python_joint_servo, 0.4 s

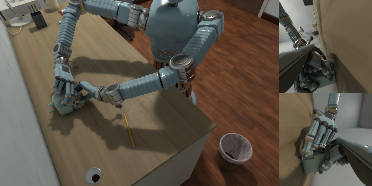R joints -53 93 47 106 34 18 8, 563 -441 828, 68 -34 -65, 60 76 24, 63, tips 15 45 129, 25 124 128, 7 125 128, -10 64 57, -22 62 51. L joints 108 6 -90 56 -9 27 29, 526 -402 780, 58 -64 -50, 75 67 2, 40, tips 16 -44 128, 16 -133 127, 6 -69 81, -9 -63 71, -20 -61 62. Torso joints 174. Camera 1003 56 1487, -62 -18 -77, -21 98 -6
right.servo_j([-0.932, 1.619, 0.822, 1.847, 0.591, 0.319, 0.143])
right.gripper.move(0.063)
right.move_thumb(0.015, 0.045, 0.129)
right.move_index(0.025, 0.124, 0.128)
right.move_middle(0.007, 0.125, 0.128)
right.move_ring(-0.010, 0.064, 0.057)
right.move_little(-0.022, 0.062, 0.051)
left.servo_j([1.893, 0.109, -1.568, 0.984, -0.164, 0.477, 0.510])
left.gripper.move(0.040)
left.move_thumb(0.016, -0.044, 0.128)
left.move_index(0.016, -0.133, 0.127)
left.move_middle(0.006, -0.069, 0.081)
left.move_ring(-0.009, -0.063, 0.071)
left.move_little(-0.020, -0.061, 0.062)
torso.move(0.174)

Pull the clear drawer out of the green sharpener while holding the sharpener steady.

right.servo_j([-0.930, 1.621, 0.820, 1.845, 0.591, 0.319, 0.143])
right.gripper.move(0.048)
right.move_thumb(0.015, 0.061, 0.129)
right.move_index(0.024, 0.108, 0.126)
right.move_middle(0.007, 0.108, 0.125)
right.move_ring(-0.010, 0.065, 0.057)
left.servo_j([1.884, 0.075, -1.554, 0.913, -0.167, 0.529, 0.489])
left.move_thumb(0.016, -0.045, 0.128)
left.move_middle(0.007, -0.069, 0.080)
